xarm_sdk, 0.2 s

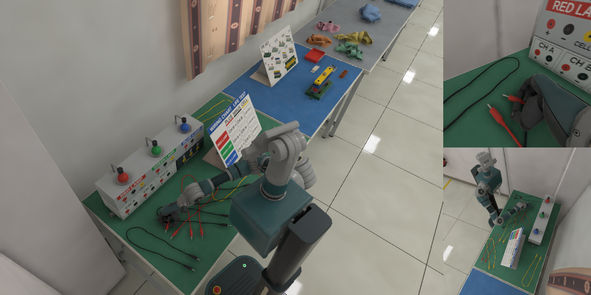R 387 217 -2, -29 37 -88, 77 64 1, 0, tips 17 35 105, 19 56 107, 7 43 69, -10 40 62, -21 40 56. Base. Camera -179 445 1249, 47 -45 -76, -65 -76 5
arm.set_servo_cartesian([387.0, 216.9, -1.6, 179.0, -28.2, 130.4])
arm.set_gripper_position(0)
arm.move_thumb(17.4, 35.2, 104.6)
arm.move_index(18.6, 56.4, 106.6)
arm.move_middle(6.5, 43.5, 69.3)
arm.move_ring(-9.8, 40.5, 61.6)
arm.move_little(-20.9, 40.0, 55.9)
base.move(0.0, 0.0, 0.0)

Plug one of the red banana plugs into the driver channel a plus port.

arm.set_servo_cartesian([387.7, 215.4, 10.3, 179.1, -28.2, 130.4])
arm.move_thumb(18.4, 37.6, 104.1)
arm.move_index(19.7, 52.6, 105.3)
arm.move_middle(6.5, 43.5, 66.3)
arm.move_ring(-9.9, 40.4, 59.9)
arm.move_little(-20.8, 39.9, 54.0)
